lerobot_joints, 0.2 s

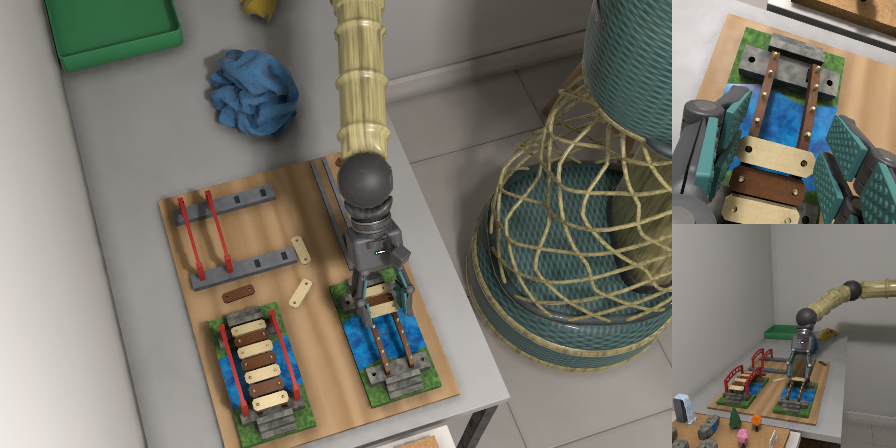R joints 87 -6 82 84 99 48 -21, 590 468 901, -14 56 -82, 96 27 2, 57. Torso joints 645. Camera 711 1081 2299, -3 -48 -88, -100 3 2
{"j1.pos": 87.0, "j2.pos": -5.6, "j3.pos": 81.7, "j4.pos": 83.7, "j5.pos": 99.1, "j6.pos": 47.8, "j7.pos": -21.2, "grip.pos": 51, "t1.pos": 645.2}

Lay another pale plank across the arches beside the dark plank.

{"j1.pos": 86.7, "j2.pos": -5.6, "j3.pos": 81.5, "j4.pos": 83.6, "j5.pos": 99.1, "j6.pos": 47.7, "j7.pos": -21.4, "grip.pos": 42, "t1.pos": 645.2}
